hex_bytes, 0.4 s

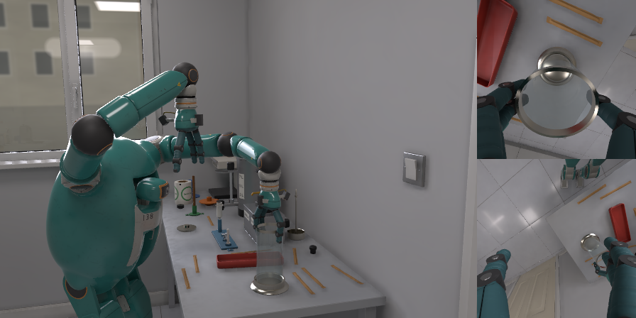R -142 174 1133, 0 100 0, 28 0 96, 126, tips 0 -75 146, 12 74 147, -12 74 147. L 92 435 1290, 0 100 0, 54 0 -84, 79, tips 0 50 145, 12 -46 146, -12 -46 146. Base. Camera 614, 0 15 99, 100 2 0

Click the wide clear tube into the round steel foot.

8008008008008008000008008008008008008008008008007FE7FF85C8008008007E2800800800800800800800800800800800800
